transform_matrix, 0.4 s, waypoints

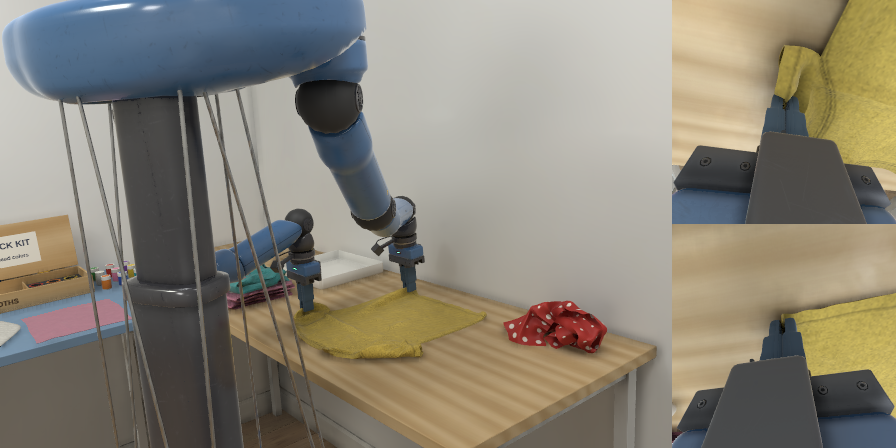R 673 -121 829, 8 -3 -100, -47 -88 -1, 5. L 450 85 831, 2 0 -100, -47 -88 -1, 5. Base. Camera -900 -717 1368, 87 45 -20, 44 -89 -7
right matrix: 0.880 -0.469 0.078 0.673 -0.468 -0.883 -0.027 -0.121 0.081 -0.012 -0.997 0.829; gripper: 0.005
left matrix: 0.883 -0.469 0.020 0.450 -0.469 -0.883 0.003 0.085 0.016 -0.012 -1.000 0.831; gripper: 0.005
base: 0.000 0.000 0.000

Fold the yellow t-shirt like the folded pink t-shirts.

right matrix: 0.879 -0.468 0.091 0.668 -0.471 -0.882 0.020 -0.129 0.071 -0.060 -0.996 0.841; gripper: 0.007
left matrix: 0.880 -0.466 0.088 0.436 -0.469 -0.883 0.016 0.067 0.070 -0.055 -0.996 0.871; gripper: 0.000
